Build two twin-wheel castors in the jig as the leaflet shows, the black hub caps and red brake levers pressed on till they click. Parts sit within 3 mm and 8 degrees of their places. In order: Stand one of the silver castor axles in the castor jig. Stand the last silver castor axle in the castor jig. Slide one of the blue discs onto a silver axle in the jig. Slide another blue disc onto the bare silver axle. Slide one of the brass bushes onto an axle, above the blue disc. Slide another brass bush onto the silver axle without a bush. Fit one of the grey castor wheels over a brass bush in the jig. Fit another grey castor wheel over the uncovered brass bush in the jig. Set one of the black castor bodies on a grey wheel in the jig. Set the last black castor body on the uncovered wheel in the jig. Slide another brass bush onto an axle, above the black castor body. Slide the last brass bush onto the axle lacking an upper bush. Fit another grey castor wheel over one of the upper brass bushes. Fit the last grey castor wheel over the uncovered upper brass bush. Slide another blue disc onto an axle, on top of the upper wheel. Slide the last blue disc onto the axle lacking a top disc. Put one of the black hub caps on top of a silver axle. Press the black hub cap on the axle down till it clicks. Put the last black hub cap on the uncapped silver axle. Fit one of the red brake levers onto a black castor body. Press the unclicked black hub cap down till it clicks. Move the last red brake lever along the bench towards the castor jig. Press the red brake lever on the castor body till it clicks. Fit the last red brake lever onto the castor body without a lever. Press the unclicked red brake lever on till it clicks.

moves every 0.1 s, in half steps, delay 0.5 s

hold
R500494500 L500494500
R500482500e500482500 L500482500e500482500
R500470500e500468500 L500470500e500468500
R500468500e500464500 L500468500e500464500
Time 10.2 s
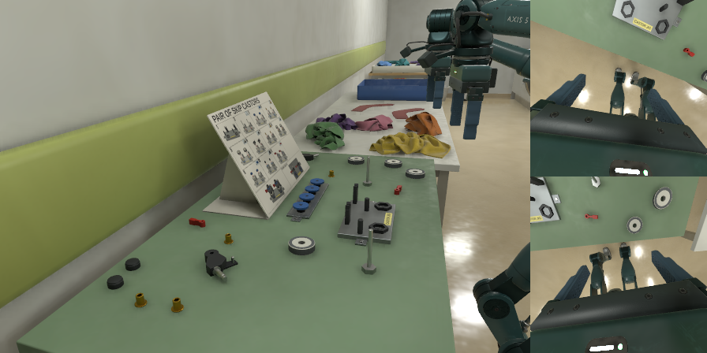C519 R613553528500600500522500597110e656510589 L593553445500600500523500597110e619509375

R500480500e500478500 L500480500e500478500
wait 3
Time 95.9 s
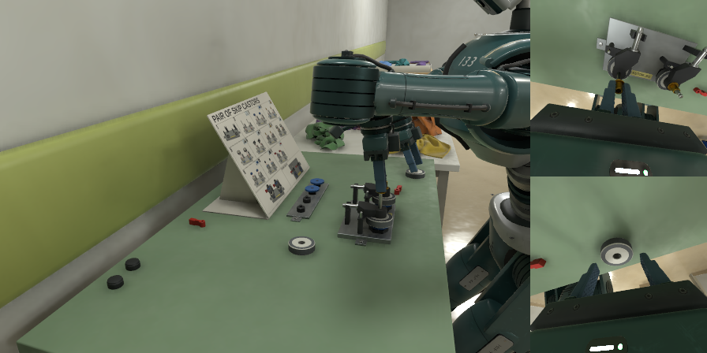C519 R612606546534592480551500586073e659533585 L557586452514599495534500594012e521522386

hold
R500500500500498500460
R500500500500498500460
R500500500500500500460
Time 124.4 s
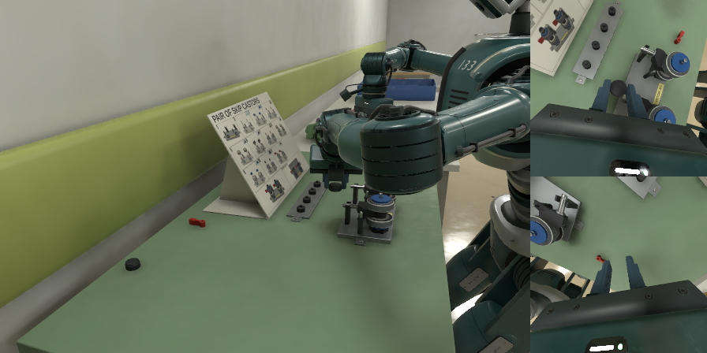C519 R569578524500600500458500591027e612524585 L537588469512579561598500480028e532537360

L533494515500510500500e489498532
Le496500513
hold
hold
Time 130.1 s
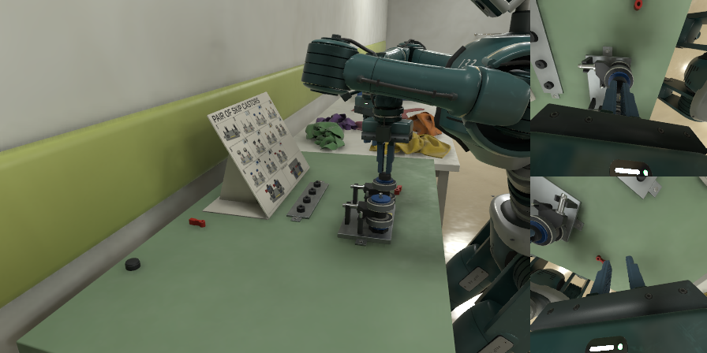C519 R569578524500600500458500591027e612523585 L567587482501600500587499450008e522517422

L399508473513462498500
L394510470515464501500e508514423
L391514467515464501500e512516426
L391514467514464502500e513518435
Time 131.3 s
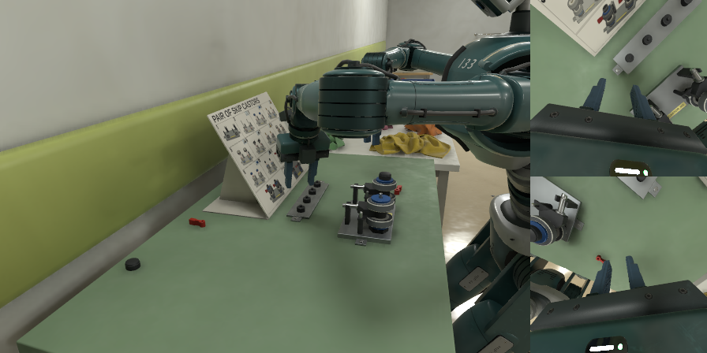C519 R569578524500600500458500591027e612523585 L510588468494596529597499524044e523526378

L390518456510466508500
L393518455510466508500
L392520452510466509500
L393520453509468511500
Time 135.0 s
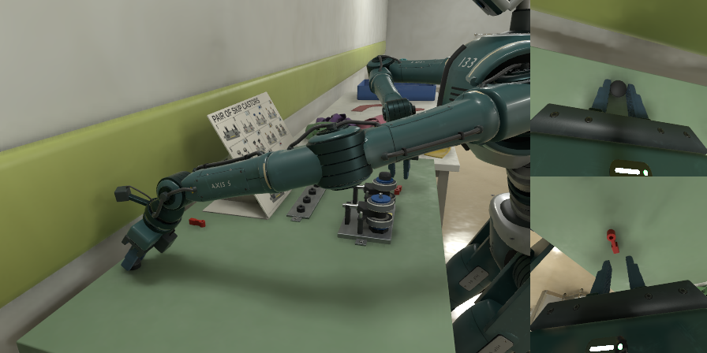C519 R589602517519592533414500550027e587534571 L422611428442579522535500594028e521547391

L500494500500502500500
L504486501500506500500
L515480505502518501500
L534480511500530500500
L556480514500536500500
L574476518500538500500e522478421
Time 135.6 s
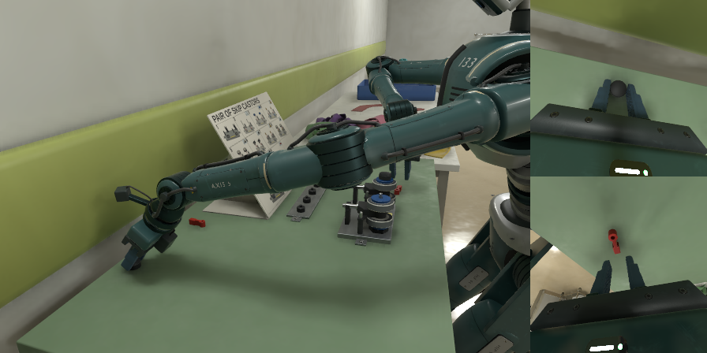C519 R589603517519592534413500550027e587534571 L422611428442579522535500594028e521547391

L590474521500540500500e529476417
L598474521501542498500e530482426
L606474524501542498500e532486433
L612474524501542498500e538486435
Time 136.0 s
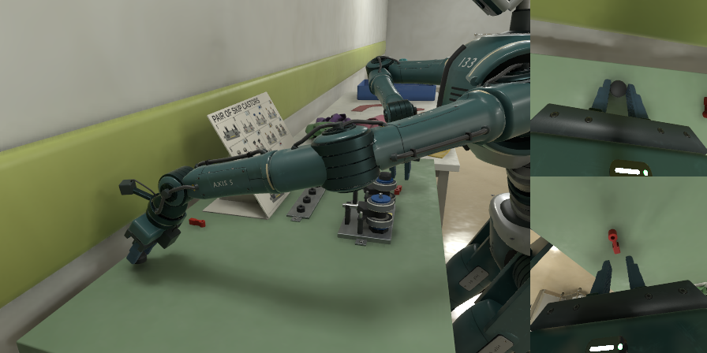C519 R589603517519592534413500550027e587534571 L426608430446579530549500587028e522546385

L616476525501542498500e535486444
L618474524501542498500
L620476524501540498500
L620476524501540498500
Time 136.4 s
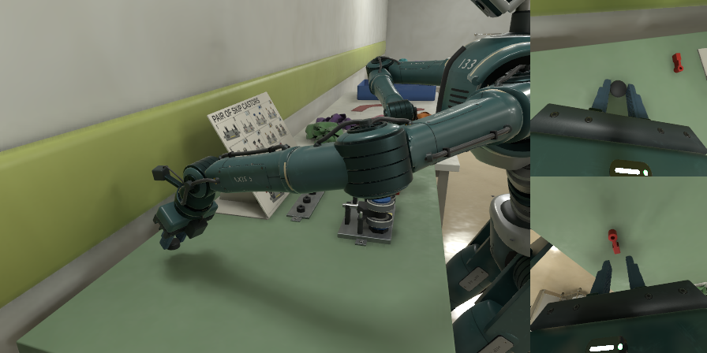C519 R589603517519592534413500550027e587534571 L445602434456579544571500570028e527542368

L621476523500542500500
L621476523500540500500
L621478523501540498500
L623478523501542498500
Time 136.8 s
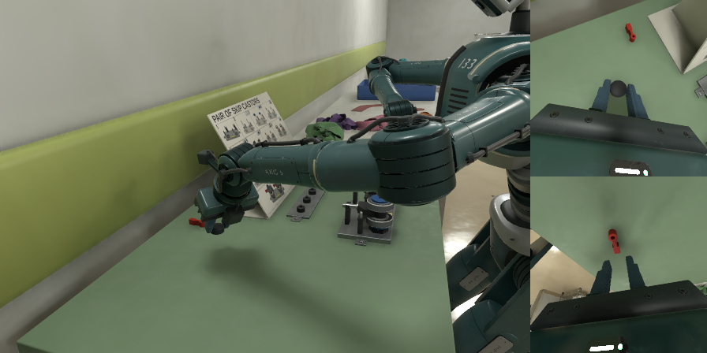C519 R589603517519592534413500550027e587534571 L469597439471579555588500547028e535539356

L622478521501542498500e515490486
L622480521501540498500e513488487
L618480519501540498500
L616482519500542500500
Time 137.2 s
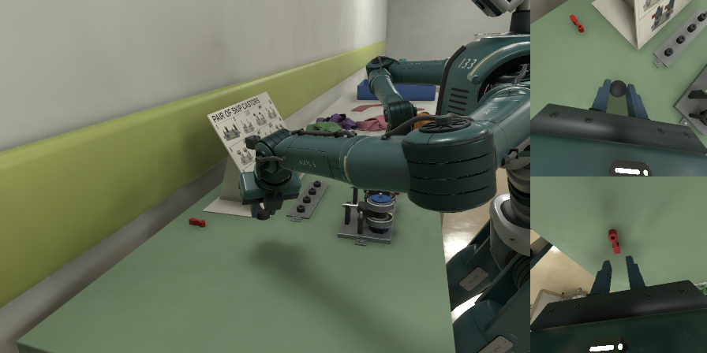C519 R589603517519592534413500550027e587534571 L494592443487579561598500520028e542537349

L610482519500542500500
L608484518501540498500
L601486514501540498500
L589490512500540500500
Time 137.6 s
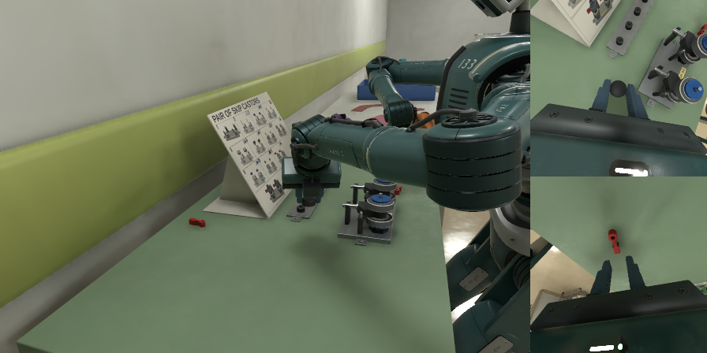C519 R589603517519592534413500550027e587534571 L519587447505578562600500491028e546536345

L573494509500540500500
L556500508501536498500
L535502503499526497500e480500523
L516504501498516499500e485494514
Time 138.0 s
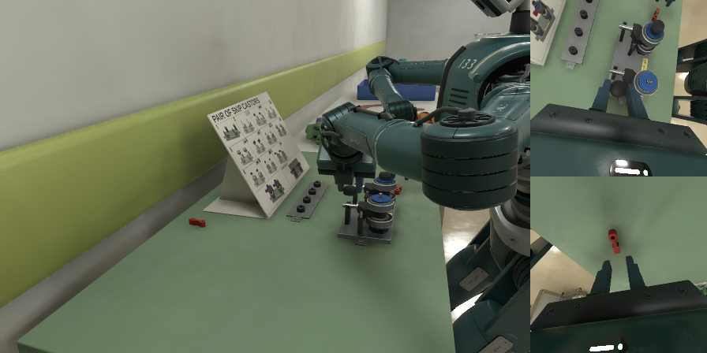C519 R589603517519592534413500550027e587534571 L542584451523578558593500463028e545536345

L504502499500508500500
hold
hold
hold
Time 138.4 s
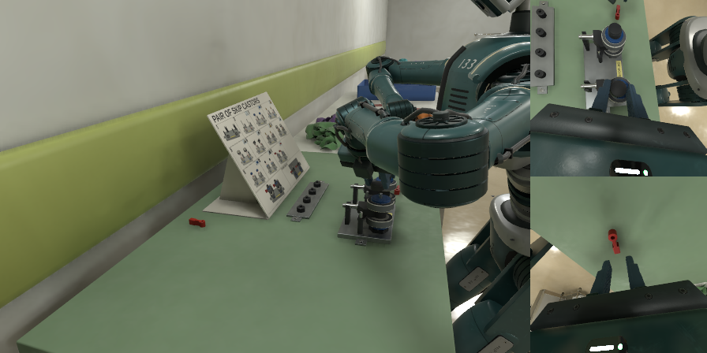C519 R589603517519592534413500550027e587534571 L556583453538578550580500439028e540537350

hold
hold
hold
L500506500
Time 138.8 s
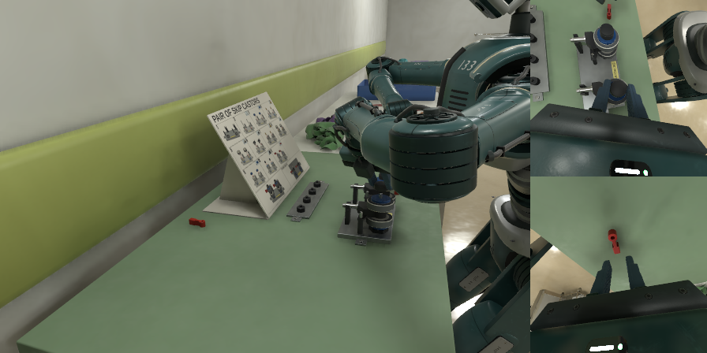C519 R589603517519592534413500550027e587534571 L557583453541578547576500435028e539536352

L500512500
L500516500
L500516500499500502500
L500516500
L500516500
L500510500
L500504500
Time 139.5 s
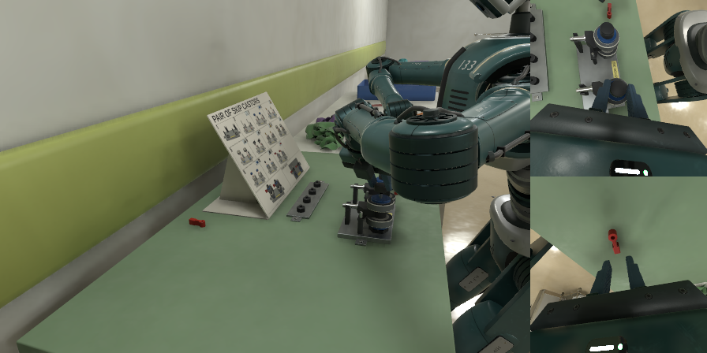C519 R589603517519592534413500550027e587534571 L557584453541578547576499435028e539536352

hold
hold
L500504500500500500510
hold
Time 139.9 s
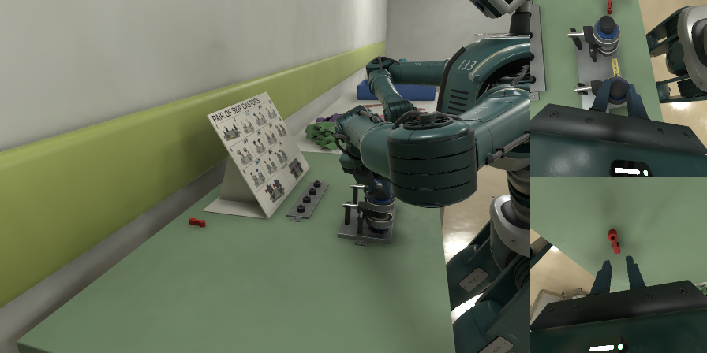C519 R589603517519592534413500550027e587534571 L557587453540579547576500435028e539538352

hold
hold
R500504500 L500492500
R498512499 L500478500
R499524497500502500500 L500474500497500503500
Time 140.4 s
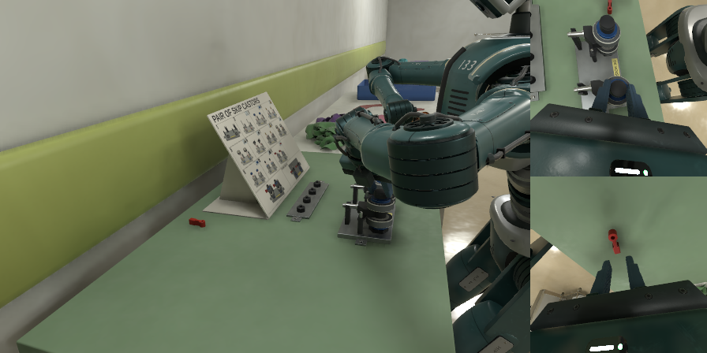C519 R589603517519592534413500550027e587534571 L557588453540578548576500435030e539538352

R501534498 L498480499491500508500
R500536500 L500490500483500513471
R500530500 L500496500477500520500
R500518500 L500502500471500524500
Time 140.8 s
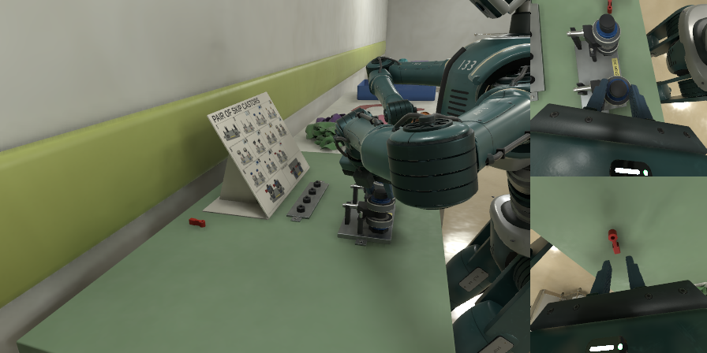C519 R589603517519592534413500550027e587534571 L557588453540578547576500435038e539538352

L498502499470500526500
R500500500500500500473 L498502499470500526500
L498502499471500524500
L498502499471500524500
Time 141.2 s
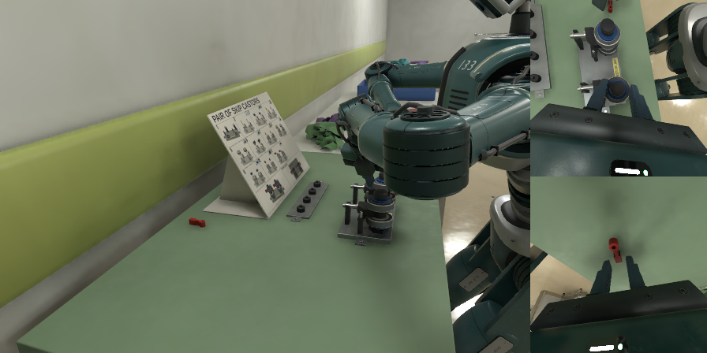C519 R589609517520592534414500551027e586538570 L557584453536583542576500435035e536535354

L498502499472500522500
L498502499477500520500
L501504498483500513500
L501504498491500508500
